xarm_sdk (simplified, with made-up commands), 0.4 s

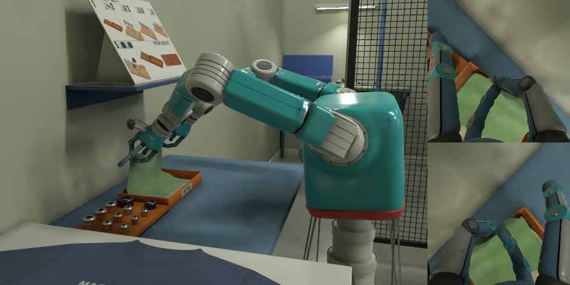R 661 -66 144, 71 1 -70, -70 -1 -71, 0, tips 0 -6 121, 75 0 122, 0 6 120, -75 0 122. L 658 151 144, 70 1 -71, 71 1 70, 0, tips 0 7 121, 83 0 119, 0 -5 120, -76 0 122. Base. Camera -11 1328 488, 32 -92 -22, -95 -32 -1
right.set_servo_cartesian([661.4, -66.1, 143.7, -134.8, -0.1, -89.3])
right.set_gripper_position(0)
right.move_thumb(0.0, -6.1, 120.6)
right.move_index(75.3, 0.0, 122.1)
right.move_middle(0.0, 6.0, 120.2)
right.move_ring(-75.5, 0.0, 122.0)
left.set_servo_cartesian([658.0, 151.0, 144.0, 135.3, 0.3, 90.7])
left.set_gripper_position(0)
left.move_thumb(0.0, 7.2, 121.3)
left.move_index(82.9, 0.0, 118.9)
left.move_middle(0.0, -5.5, 119.6)
left.move_ring(-75.7, 0.0, 121.9)
base.move(0.0, 0.0, 0.0)

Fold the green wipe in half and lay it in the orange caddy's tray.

right.set_servo_cartesian([672.0, -65.1, 132.9, -134.7, 0.0, -89.2])
right.move_thumb(0.0, 2.6, 115.1)
right.move_index(75.7, 0.0, 121.9)
right.move_middle(0.0, -6.2, 112.3)
right.move_ring(-75.1, 0.0, 122.1)
left.set_servo_cartesian([668.6, 150.8, 133.3, 135.2, 0.3, 90.7])
left.set_gripper_position(3)
left.move_thumb(0.0, -2.0, 115.9)
left.move_index(84.5, 0.0, 117.2)
left.move_middle(0.0, 6.3, 112.5)
left.move_ring(-75.6, 0.0, 121.7)
